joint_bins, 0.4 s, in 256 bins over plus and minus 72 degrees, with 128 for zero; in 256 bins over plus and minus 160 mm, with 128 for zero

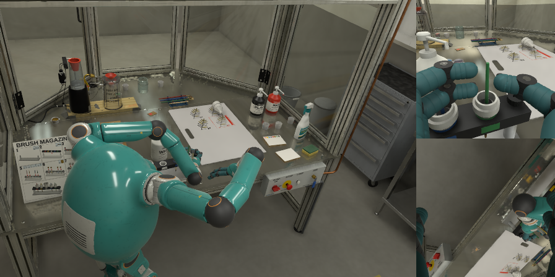R joints 74 132 -58 121 143 -83 -90, 243 -381 343, 4 41 -91, -20 90 39, 126, tips 0 -75 146, 12 74 147, -12 74 147. L joints 117 -15 -129 68 -107 108 53, 497 -16 196, 73 68 -3, 68 -73 -5, 15, tips 0 17 129, 12 -16 130, -12 -15 130. Torso joints 486. Base. Camera -732 -820 1334, 71 40 -58, 56 -82 11

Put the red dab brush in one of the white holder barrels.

128 128 128 128 128 128 128 255 128 128 128 128 128 128 128 128 128 142 149 146 151 136 117 115 30 128 128 128 128 128 128 128 128 128 128 128 128 128
